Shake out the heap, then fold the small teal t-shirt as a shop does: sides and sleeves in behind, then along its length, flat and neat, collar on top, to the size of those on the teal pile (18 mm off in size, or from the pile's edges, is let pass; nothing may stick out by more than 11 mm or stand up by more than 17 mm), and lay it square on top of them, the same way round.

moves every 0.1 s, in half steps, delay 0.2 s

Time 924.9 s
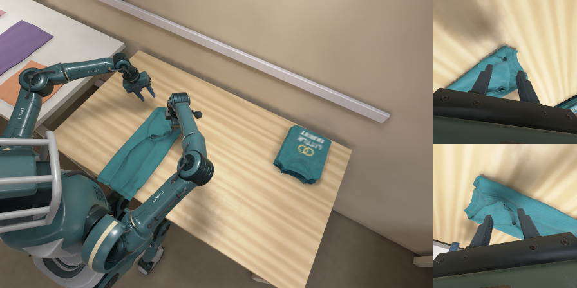C562 R465732396477596515509517402047e495663317 L431732433529596497592473529046e350672398

R520506528498524506500 L502510507485466501500
R520508528498522506500 L502510507485466501500
R519508530496522505500 L504510508485466501500
R519508530495524507500 L504508508485466501500
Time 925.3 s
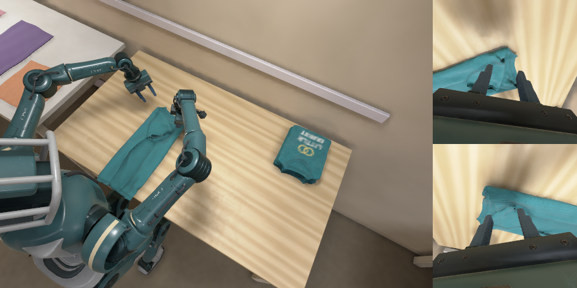C562 R470734403475595516491515401047e493666321 L432734434530595493581479554046e353674398

R518510528495524507500 L504512508484466503500
R512524526494524504500 L511526506486470504500
R506540525492522504500 L517540506488474504500
R501548526492522506500 L519548507489478507500
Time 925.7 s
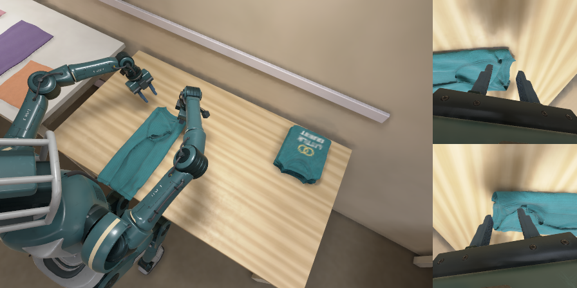C562 R473737409474595517473510404047e490671326 L433737436530595490565487574046e356676398

R501548526492522506500 L518550509487478506500
R501548526492522506500 L521548507487478506500
R502546524492520504500 L519544507490480505500
R501528515495514502500 L511528504494488504500
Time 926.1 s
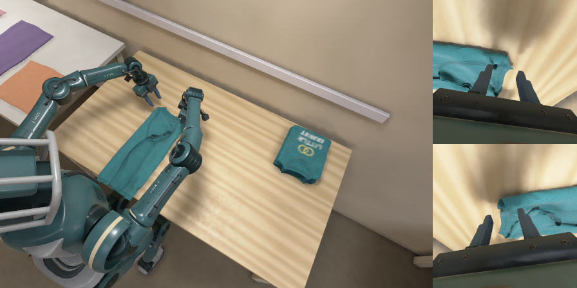C562 R474747414473595515458502409047e485680333 L437747438528595486552497585046e366684397

hold
hold
R500500500 L500500500
R500504500 L502502501
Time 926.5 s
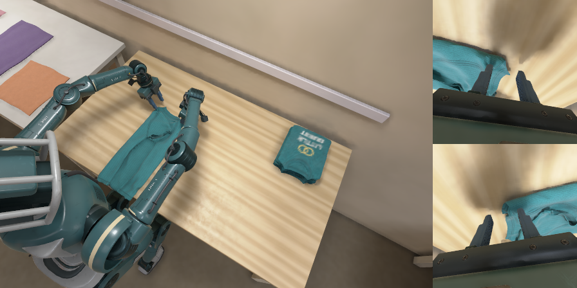C562 R474751416473595514452499412047e482684335 L439751438527595485548500588046e370688396

R499512502 L502510501498500499500
R499520502497500501500 L504520501497500501500
R499526504495500502500 L506528502495500502500
R497526503495500502500 L508526501
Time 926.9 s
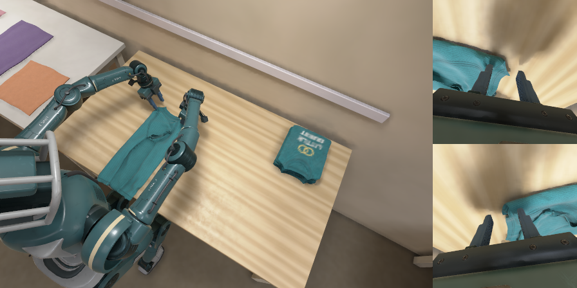C562 R474753416473595514452499412047e481686336 L439753438527595484548501588046e372690395

R497520501 L504520499497500501500
R497512501499500502500 L501512498
R502510501499500502500 L500510500499500502500
R500510500 L499510502
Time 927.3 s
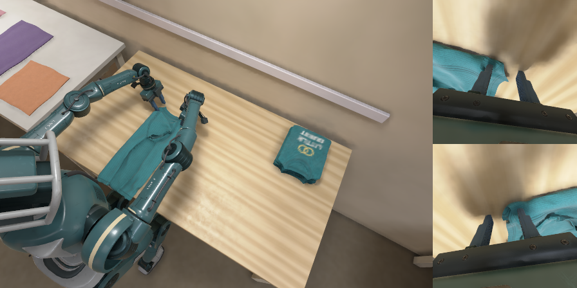C562 R473757417471595511452496412047e478690338 L440757438526595482548504588046e376694392

R500510500498500499500 L500510500497500501500
R498508499 L500508500
R500506500
R502502501499500502500 L500506500
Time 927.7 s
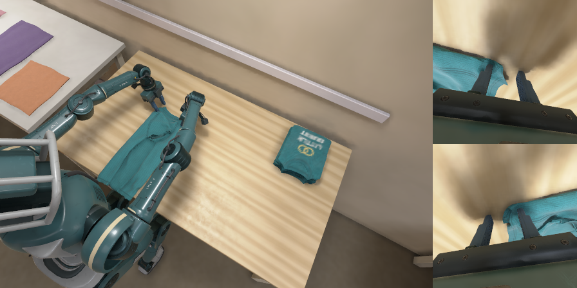C562 R473759417471595510452495412047e476692339 L440759438525595481548505588046e381697390

hold
hold
R499502497500500500492 L499506497500500500493
R498502495500500500485 L498506495500500500486
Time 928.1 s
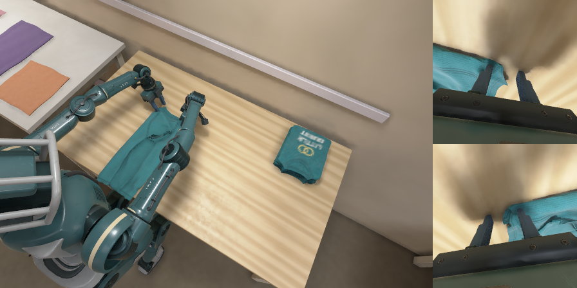C562 R473759417470595510453494412047e475693339 L440759438525595481548505588046e381697390

R498500493 L496506492
R498500495501500498492 L496506494502500501488
R498502495 L496506494
R496502494500500500493 L496506494500500500493
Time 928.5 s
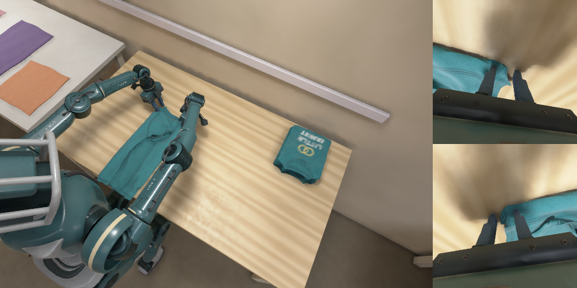C562 R473759415470595510453495412025e478691337 L439758437525595480548506588025e376695393

R496500494 L496506492
R496500492500500500482 L496506494500500500491
R495502490 L493506489500500500491
R495502490 L491508488500500500495
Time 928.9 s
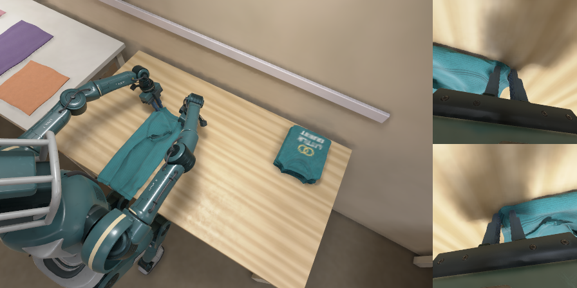C562 R472759414471595510453495412009e481689336 L439758435525595480548506588010e372693395

R496502492 L494508492500500500500
L498508495
hold
R500504500
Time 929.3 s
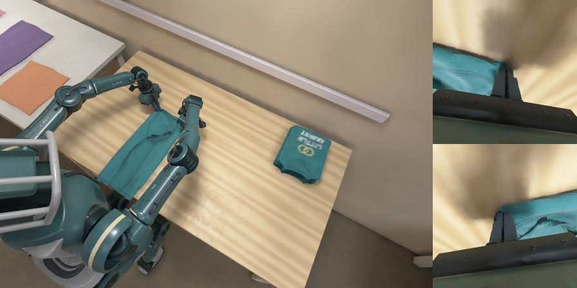C562 R471759412471595511452495412001e483687334 L438758434525595481548505588003e369691396

hold
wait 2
R498496499501500498500 L499500497503500499500
R499488497503500497500 L498492495505500498500
R499482497505500498500 L498484495505500498500
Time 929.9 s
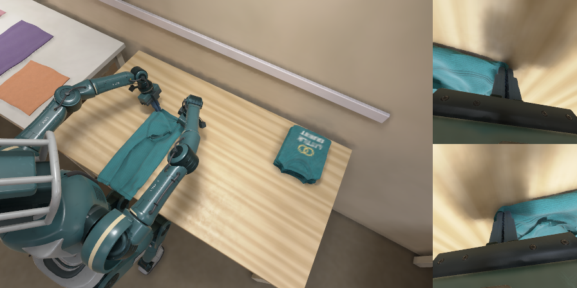C562 R471759412471595511452496412001e484686334 L438758434526595482548504588003e368690396

R501480498508500496500 L499478497505500498500
R499480497506500496500 L498480499508500496500
R499480496505500498500 L498480499508500496500e480472503
R497480497505500498500 L499480497506500496500e482474502
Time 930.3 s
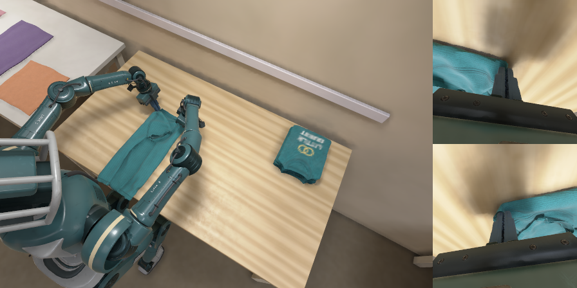C562 R471756412473595515452500412001e486683332 L437755433527595485548500588003e364687398

R499482497507500498500 L499480496505500498500
R499490497 L497488497503500499500
hold
R500500500
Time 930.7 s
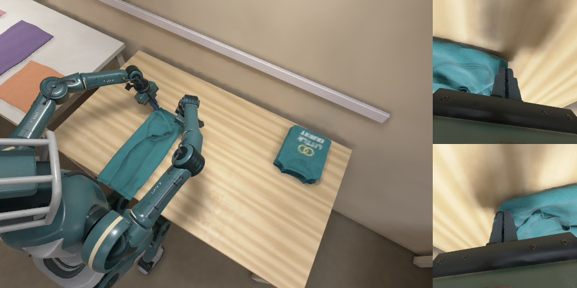C562 R470751411475595519452505412001e489677329 L437751432529595490548495588003e360681398

hold
R499496497501500498500 L501498498501500498500
R494478487506500494500e508462484 L495480485508500496500
R488458474512500491500 L484458473513500494500
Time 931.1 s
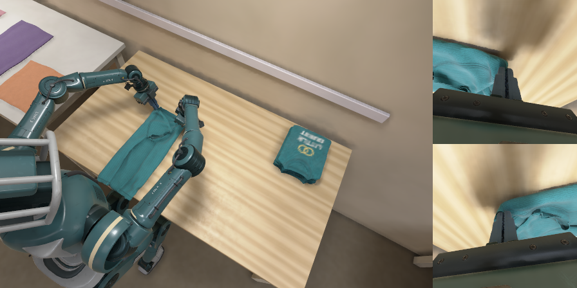C562 R470751411475595519452505412001e489677329 L437751432530595489548495588003e359681398

R482446466515500493500 L478446465515500493500
R483446464515500493500e521442452 L479448463513500492500
R482448466513500492500e521454452 L481448464513500492500
R482448466513500492500 L478448465513500492500
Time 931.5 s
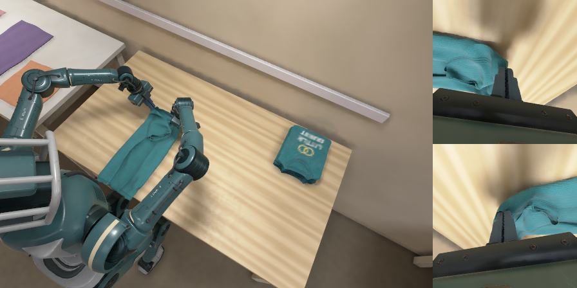C562 R467742405479594527453515413001e492667322 L434742427534594498547485587003e350673398

R482454466515500493500 L479454463513500492500
R482462466515498495500 L479462463510502491500
R480466465513498498500 L479466463508502490500
R480466465511498498500 L479466463508502490500
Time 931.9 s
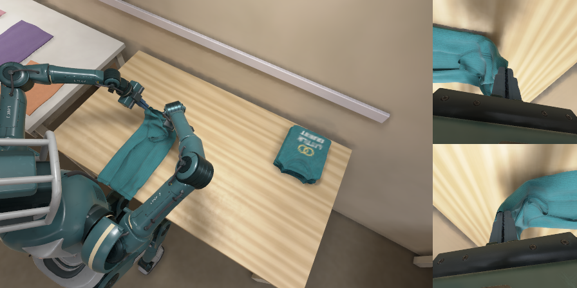C562 R463731397485591539454528416001e496654310 L429731418541591508546472584003e337661395

R481466464511498498500 L480466461510502491500
R481464464513498498500 L480466461510502491500
R481464464513498498500 L480466461508502490500
R481466464514498496500 L477466462508502490500e458476475
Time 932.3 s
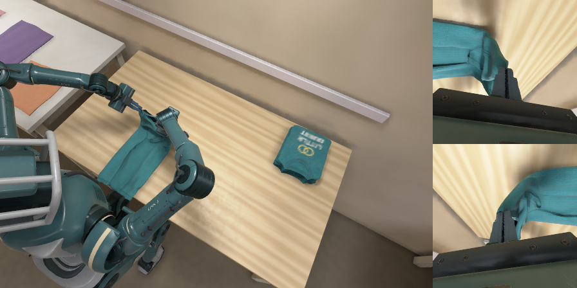C562 R459725390485588546456535418001e496648303 L425724411547587513544464582003e329656392

R479470463512498496500 L476468460508502490500
R479472458511498498500 L476472455509502493500
R477472458511498500500 L474474453507502492500
R477472458511498498500 L473474450507502492500e453502483
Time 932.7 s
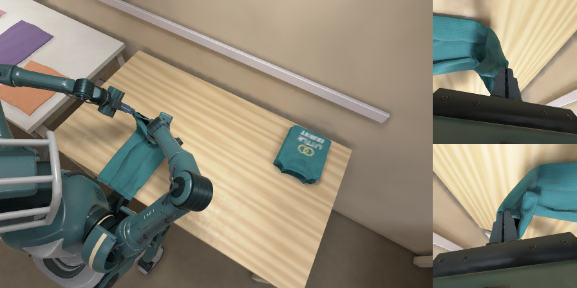C562 R454717382486583554458544421001e495641293 L420717402554583518542456579003e320651387

R477474458511498498500e503488456 L472472452507502492500e451514489
R478476460511498498500e505494457 L475474457507502492500
R488484474e499494472 L487484472
hold
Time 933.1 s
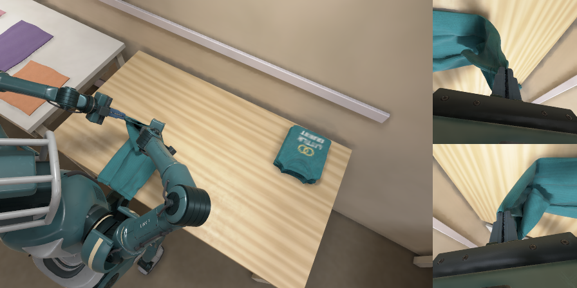C562 R449711372486578561460552425001e494636281 L414711391559577522540448575003e308652382

hold
hold
hold
hold
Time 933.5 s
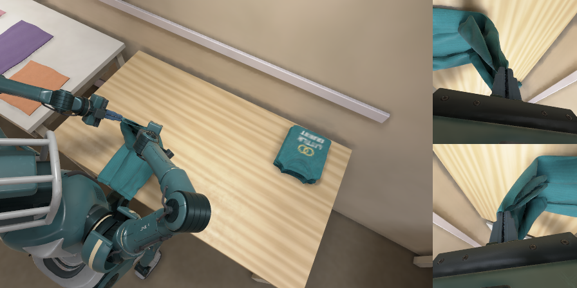C562 R448710370486577562460552425001e494636280 L414710389560577522540447575003e307652381

R501500503 L501500503 B499500500
R502500505 L502500505 B498500500
R502500505 L502500505 B497500500
R504500506 L504500506 B496500500
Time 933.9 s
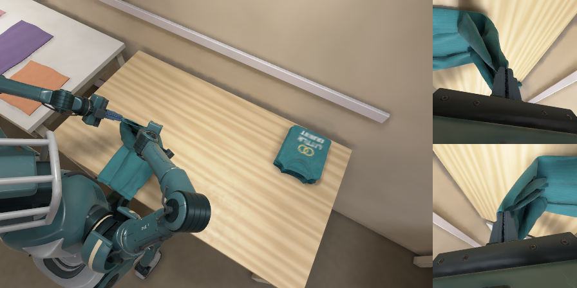C562 R448710371486577562460552425001e494636280 L414710389560577522540448575003e307652381

R506498506 L504500506 B495500500
R506498508 L506500508 B495500500
R505500510 L505500510 B494501500
R507500511 L507500511 B493501500
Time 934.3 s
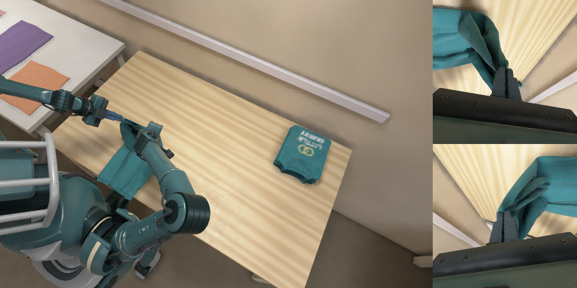C562 R448710370486577562460553425001e494636279 L414710389560577522540447575003e307652380

R507500511 L509500512 B492500500
R508498513 L510498514 B492500500
R511500517 L509500516 B491500500
R511500517 L509500516 B490501500
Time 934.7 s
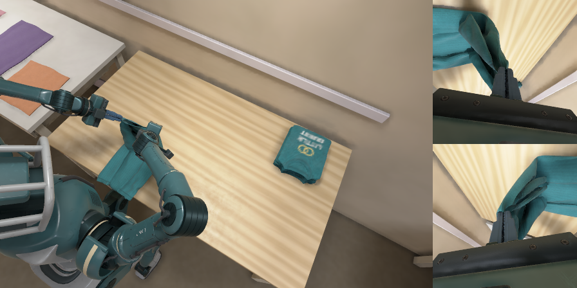C562 R448710370486577562460553425001e492637278 L414710389560577522540448575003e307652378

R509500516 L511500517 B490501500
R510498519 L512498519 B489501500
R512500521 L512500521 B488500500
R514500520 L512500519 B487500500
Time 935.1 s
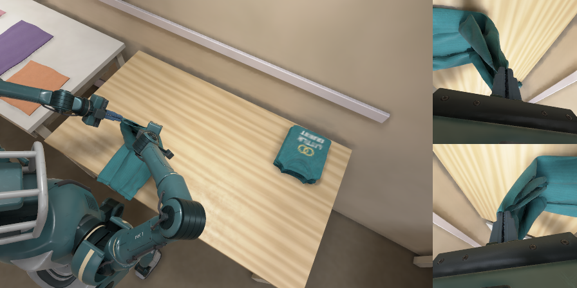C562 R448710370486577562460553425001e491639276 L414710389560577522540448575003e307652376

R514500520 L514500522 B487501500
R515500522 L515500524 B487501500
R513500524 L515500524501500498500 B486501500
R515498524 L515500524e515498505 B485501500
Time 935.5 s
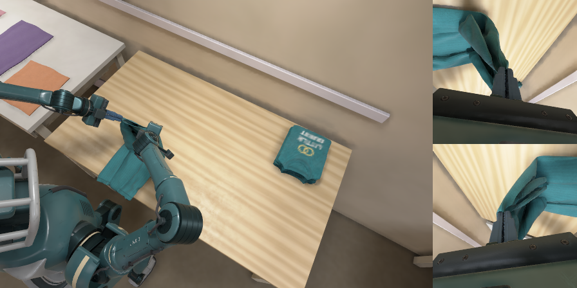C562 R448710370486577562460553425001e489641274 L413710389560577522540448575003e307653373

R515500524 L515498524 B484501501
R517500525 L516500527 B484500501
R517500525 L516500527 B484500500
R518498528 L519498526 B484501500
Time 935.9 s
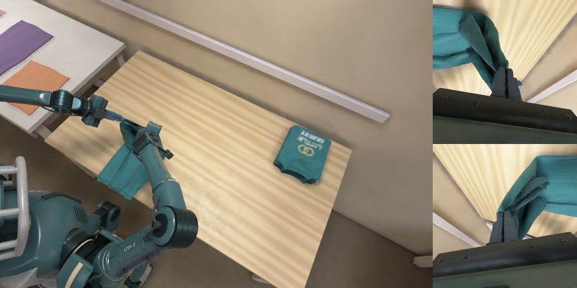C562 R448710370486577562460553425001e487643272 L413710389560577522540447575003e307653368

R518500528 L518500528 B484501500
R515500529 L515500529 B483501500
R518500528 L518500528 B483501500
R518500528 L518500528 B482501500
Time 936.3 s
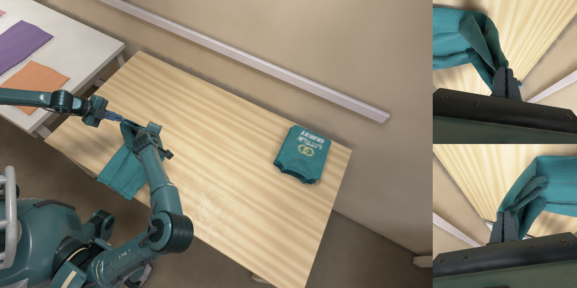C562 R448710370486577562460553425001e484646270 L413710389560577522540447575003e307655365

R517498529499500502500 L517500529 B482501500
R517500529 L519498530 B482501500
R518500528 L519498530 B483501500
R517500529 L519502530 B483501500
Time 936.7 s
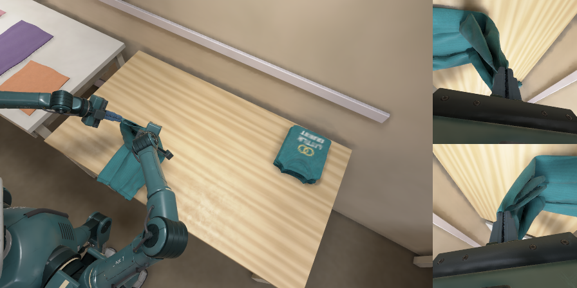C562 R448710370486577562460552425001e480649267 L413710388560577522540447575003e308656360

R517498529 L517500529 B482501500
R517500529 L517500529 B482501500
R518500528 L518500528 B482501500
R518500528 L520500528 B483501500
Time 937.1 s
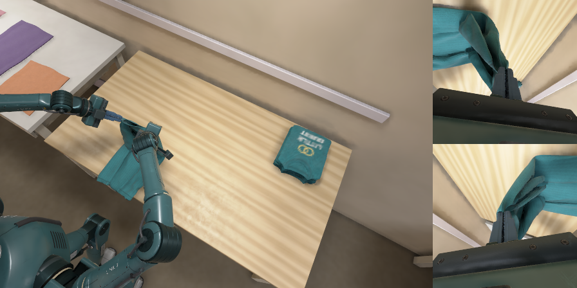C562 R448710370486577562460552425001e477652266 L413710389560577522540447575003e308658357

R518500528 L517500529 B483501500
R515498529 L517498529 B483500500
R518500528 L516500527 B483500501
R519500526 L519500526 B484501501
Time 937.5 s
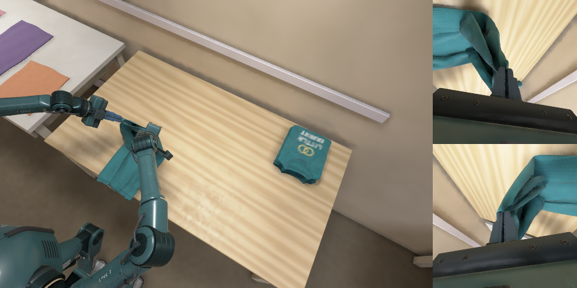C562 R447710369486577562460553425001e472656263 L413710388560577522540447575003e310661351

R516500527 L516500527 B484501500
R513500528 L515500529 B484501500
R515498524 L517498525 B485501500
R515500522 L517500525 B485501500
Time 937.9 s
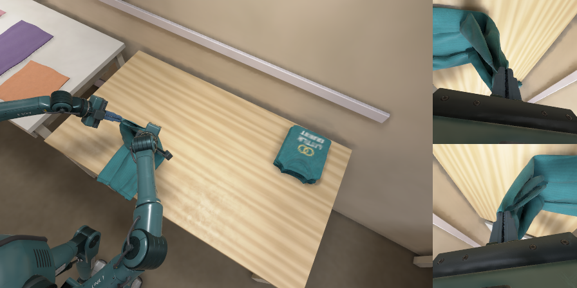C562 R447710369486577562460553425001e467659262 L413710388560577522540447575003e311664346

R515500524 L515500524 B485501500
R515500522 L514500522 B486501500
R512498521 L514498522 B487500500
R514500522 L513502524 B487500500
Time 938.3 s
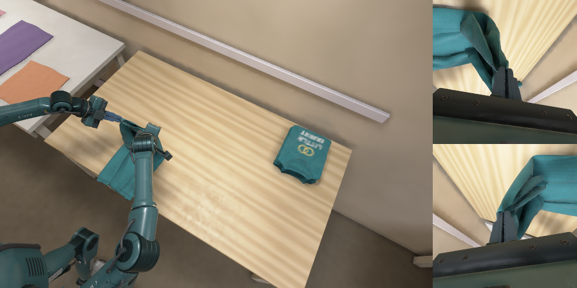C562 R447710369486577562460553425001e462662261 L413710388560577522540447575003e313666341

R512500519 L512500519 B488501500
R510500519 L510498519 B489501500
R510500519 L510500519 B489501500
R511500517499500502500 L513502517 B490500500
